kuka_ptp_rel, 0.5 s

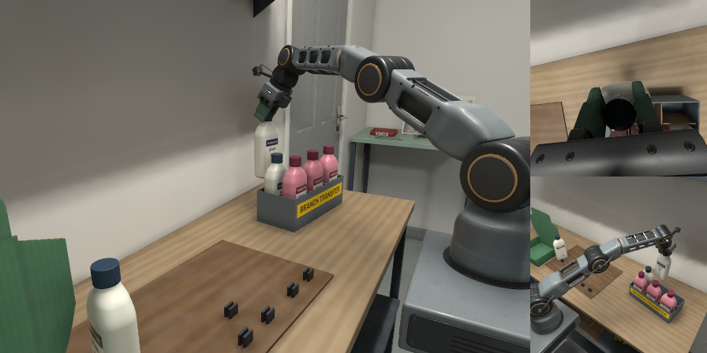R joints 30 57 32 16 64 -32, 692 -316 308, 52 -2 -86, -4 -100 -1, 33. Torso joints 583. Base. Camera 132 711 456, 46 -84 -28, -88 -48 0

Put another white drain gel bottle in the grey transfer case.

PTP_REL {A1 6.42, A2 -9.07, A3 16.79, A4 5.71, A5 -4.19, A6 -13.24}
GRIP(0.0)
